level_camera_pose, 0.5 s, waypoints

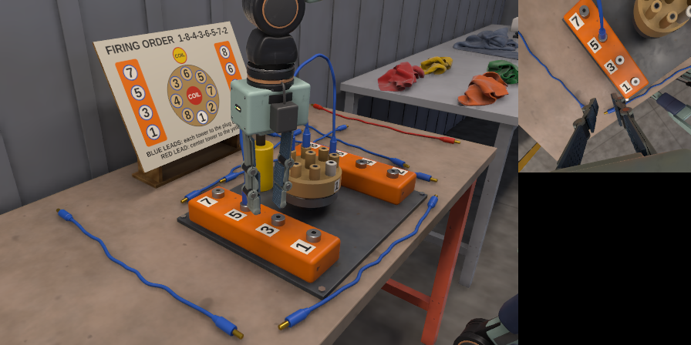R 11 334 584, -2 100 4, 89 0 45, 32. Base. Camera 1311, 0 45 89, 100 0 0
R503583396498600504589500545032 B500500500

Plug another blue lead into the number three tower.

R503584396 B478579498
